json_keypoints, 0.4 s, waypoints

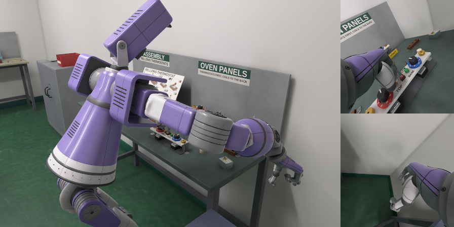R 405 -563 908, -3 -1 -100, 83 -56 -2, 41, tips 15 9 116, 15 85 117, 6 44 74, -10 40 66. L 408 106 878, 21 -22 -95, -84 46 -29, 0, tips 21 -44 80, 17 -49 125, 6 -44 74, -10 -40 66. Base. Camera -398 -888 1493, 59 72 -37, 77 -64 0
{"right": {"points": [408.6, -562.3, 1028.2, 380.2, -546.0, 908.9, 430.4, -580.2, 907.7], "thumb": [15.4, 8.6, 116.0], "index": [14.7, 85.1, 117.3], "middle": [6.3, 43.5, 74.2], "ring": [-9.7, 40.4, 66.0]}, "left": {"points": [382.5, 131.9, 992.3, 399.8, 110.5, 875.1, 416.6, 101.4, 880.9], "thumb": [20.7, -44.5, 80.4], "index": [17.0, -48.7, 124.8], "middle": [5.9, -43.8, 74.5], "ring": [-9.9, -40.3, 66.3]}, "base": [0.0, 0.0, 0.000]}

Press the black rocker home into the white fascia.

{"right": {"points": [408.5, -562.1, 1027.7, 379.9, -545.8, 908.3, 430.1, -580.0, 907.1], "thumb": [15.4, 8.5, 116.0], "index": [14.6, 85.3, 117.3], "middle": [6.3, 43.9, 74.3], "ring": [-9.8, 40.4, 65.4]}, "left": {"points": [382.3, 131.9, 975.8, 399.5, 110.6, 858.6, 416.3, 101.4, 864.4], "thumb": [20.6, -44.6, 80.5], "index": [17.1, -47.5, 124.7], "middle": [5.9, -43.7, 74.4], "ring": [-10.0, -40.0, 66.6]}, "base": [0.0, 0.1, 0.000]}
